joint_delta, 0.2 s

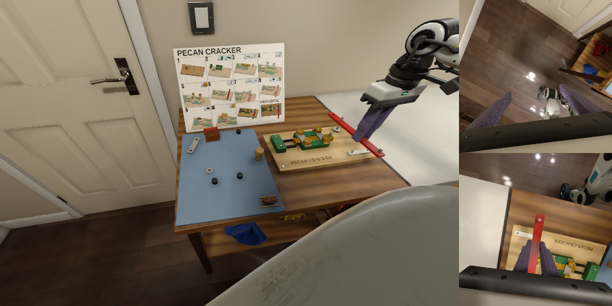R joints 72 104 -66 97 -85 96 9, 294 -597 99, 0 0 -100, 25 97 0, 22. L joints 145 73 -123 118 113 -102 62, 347 349 190, 0 0 -100, 33 -94 0, 128. Torso joints 325. Base. Head -29 46. Camera 140 -40 445, 61 -34 -72, -49 -87 0

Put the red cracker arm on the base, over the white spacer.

R492520490476504485496487 L500501500500500500500500 B500500500
